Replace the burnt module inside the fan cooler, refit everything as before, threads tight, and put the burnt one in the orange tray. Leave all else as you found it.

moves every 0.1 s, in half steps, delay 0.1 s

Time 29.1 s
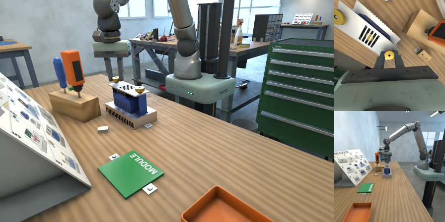C525 R454552424500600501400500494026e500453490

R502500500500384500500
R502500500500384500500
R502500500500384500500
R502500500500384500500
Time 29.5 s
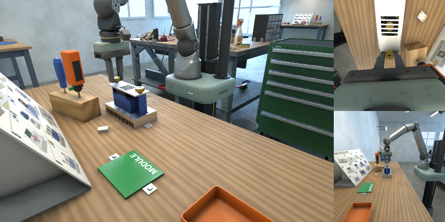C525 R454552424499600500442500418026e496453493

R502498500500384498500
R500498500500384498500
R500498500500384500500
R500498500500396500500e490502510
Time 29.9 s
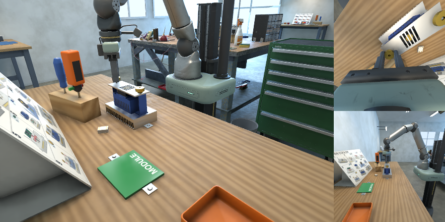C525 R454551424500600500528500404026e492453496

R500498500500426500500
R500498500500450500500
R500498500500458500500
R502500500500460498500e465508518
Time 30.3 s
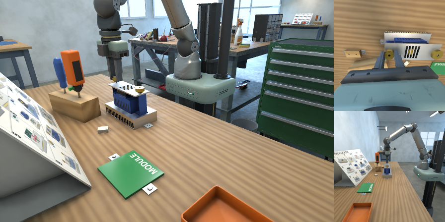C525 R454551424499600500578501437026e490454497

R500500500500460498500e430522537
R500498500498472498500e434522535
R500498500498488500500
hold
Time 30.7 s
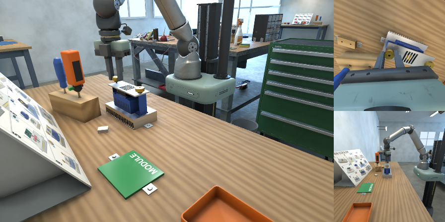C525 R454551424500600500592500461026e479457503

hold
R500496500
R500482500e500500506
R500466500500502500500e499498512
